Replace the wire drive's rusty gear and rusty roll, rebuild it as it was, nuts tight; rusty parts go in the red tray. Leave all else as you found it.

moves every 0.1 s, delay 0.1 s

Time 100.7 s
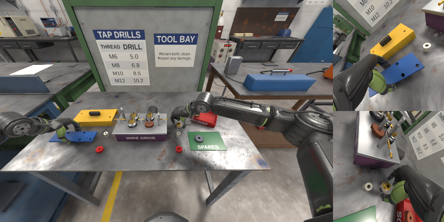C540 R518615360507599510418500558030t515516624i515578626m506544574r490541566l478540558e600561302 L388614339500600500500500400052t515487624i524420626m506420626r490457556l478459551e367557242 E500540

R498474498501499500500l501499501
R494464496503498499500
R489457493505497498500
R485453491506495497500e490474505
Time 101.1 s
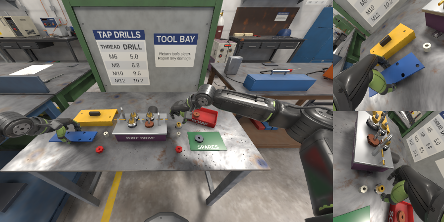C540 R517605360508599512417499556030t515516624i515578626m506544574r490541566l479539559e600556303 L388614339500600500500500400052t515487624i524420626m506420626r490457556l478459551e367557242 E500540

R483451490507494497500e489470504
R481452490508494497500
R476462488510493496500
R471472486513491495500
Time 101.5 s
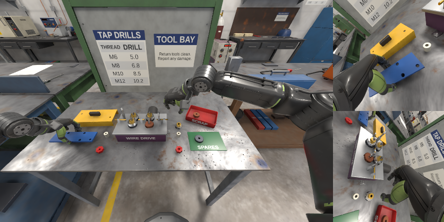C540 R509584357511597523413498549030t515516624i515578626m506544574r490541566l479539560e596545304 L388615339500600500500500400052t515487624i524420626m506420626r490457556l478459551e367557242 E500540

R468486484514490494500
R467495484514490494500
R467500484513490494500
R468501484513490495500
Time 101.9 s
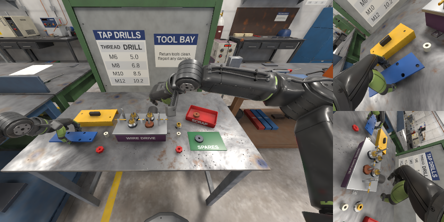C540 R495577352514589544407497536030t515516624i515578626m506544574r490541566l479539560e586539308 L388614339500600500500500400052t515487624i524420626m506420626r490457556l478459551e367557242 E500540

R471508485513491496500e475496507
R476515487511493496500e478501507
R487518493506496498500
R497517497502498499500
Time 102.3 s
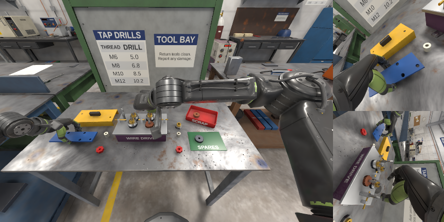C540 R482580346514578561403499523030t515516624i515578626m506544574r490541566l479539560e576538311 L389615339500600500500500400052t515487624i524420626m506420626r490457556l478459551e368557243 E500540

R501510499
hold
hold
hold
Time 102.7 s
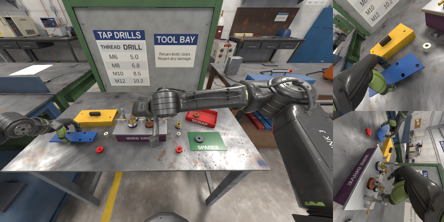C540 R481585346514577563402500521030t515516624i515578626m506544574r490541566l479539560e575541312 L389615339500600500500500400052t515487624i524420626m506420626r490457556l478459551e367557242 E500540

hold
R501507498
R501517498
R501523498 Lt503470494
R501525499t500505500i500495500
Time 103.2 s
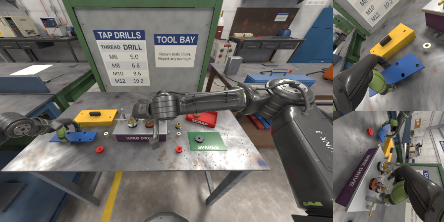C540 R481589346513577563402500521030t515516624i515578626m506544574r490541566l479539560e575543313 L389615339500600500500500400052t515487624i524420626m506420626r490457556l478459551e367557242 E500540

R501522499
R501518499i500495500
R501510499t500504500i500494500e498505501
Rt500504500i500494500e498498500
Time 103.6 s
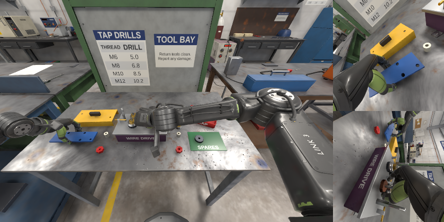C540 R481599345513577563402500521023t515520624i515574626m506544574r490541566l479539560e574550314 L389615339500600500500500400052t515487624i524420626m506420626r490457556l478459551e367557242 E500540

Rt499500500i500498500
Rt500507499i501492498m500500499r500500499l500500499
Rt501515497i502484496m500500497r500500497l500500497
Rt502520495i503480494l501500497
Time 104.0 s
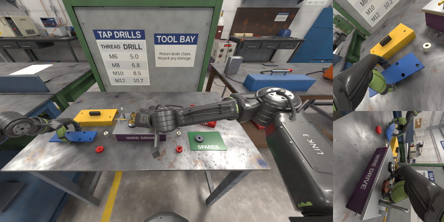C540 R481599346513577563402500521022t515521625i515572626m506544574r490541566l479539559e574549314 L389614339500600500500500400052t515487624i524420626m506420626r490457556l478459551e368557242 E500540

R502497499m500500497r500500497
R502489499t501521494i502479494m500500497r500500497l501501497
R502479500m500500497
R502471499t501520495m500500497r500500497l500500498
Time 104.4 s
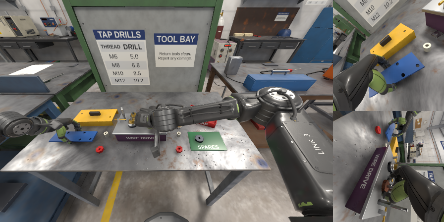C540 R481598346513577563402500521019t516523624i516571625m506544570r490540562l479539556e574548313 L389614339500600500500500400052t515487624i524420626m506420626r490457556l478459551e368557242 E500540

R502467499m500500497r500500497l500500498
R502467500
R504470500500501500500m500500497r500501497l500501498
R514475503500502500500
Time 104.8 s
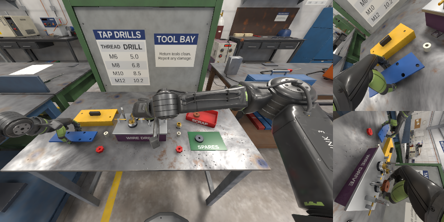C540 R481585346514577563402500521019t515523624i514571625m506544566r490540559l479540553e575540312 L389614339500600500500500400052t515487624i524420626m506420626r490457556l478459551e368557242 E500540

R526480508500504500500e520488492
R539487513500506501500m500501498r499501499l500501499e528495490
R547496516500507500500e534501488
R550503517500507500500e535506486
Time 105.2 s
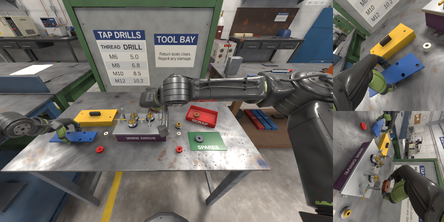C540 R492577350517577562404500527019t515523624i514571625m506544564r490541557l479541552e584537309 L389615339500600500500500400052t515487624i524420626m506420626r490457556l478459551e368557242 E500540

R549507516500507500500r500501499e533508485
R547514516500508500500e532511485
R545518515500507500500
R545521515500507500500
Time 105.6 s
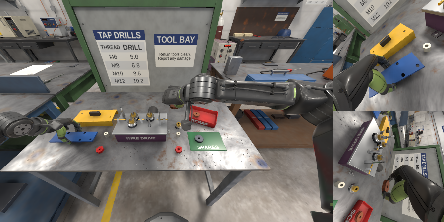C540 R513581357524577559407500537020t515523624i514571625m506545563r490542556l478541551e599540302 L389615339500600500500500400052t515487624i524420626m506420626r490457556l478459551e367557242 E500540

R546522516500507500500
R545523515500507500500
R545523515501507499500
R545522515501507499500e518512484
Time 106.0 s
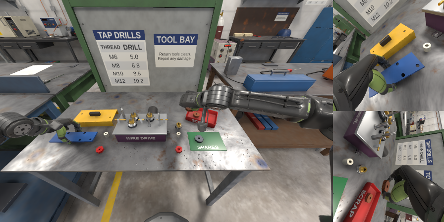C540 R533591364530577556412500547020t515523624i514571625m506545563r490542556l478541551e610548294 L388615339500600500500500400052t515487624i524420626m506420626r490457556l478459551e367557242 E500540

R544521515500506500500e515509485
R542521515500506500500e514510486
R539519514500506500500e511509488
R530514510500505500500e507506492
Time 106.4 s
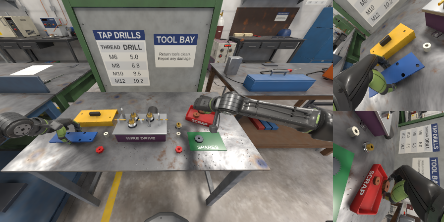C540 R552602371536577553417500555020t515523624i514571625m506545563r490542556l478541551e617554288 L388615339500600500500500400052t515487624i524420626m506420626r490457556l478459551e367557242 E500540

R520510505500503500500e504504495
R510502502
hold
hold
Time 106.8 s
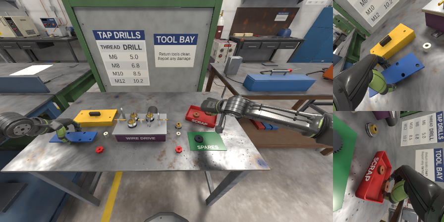C540 R562606374538577552419500559020t515523624i514571625m506545563r490542556l478541551e619555285 L388614339500600500500500400052t515487624i524420626m506420626r490457556l478459551e367557242 E500540

R500499499t500520495r500501500
hold
hold
hold
R500499499
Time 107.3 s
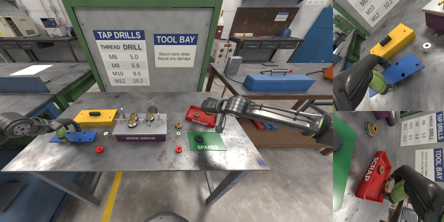C540 R562606374538577552419500559020t515523624i514571625m506545562r490543556l478541551e619555285 L388615339500600500500500400052t515487624i524420626m506420626r490457556l478459551e367557242 E500540

hold
hold
hold
R501505500 Lt501470493i498515498m500515497
R501512501
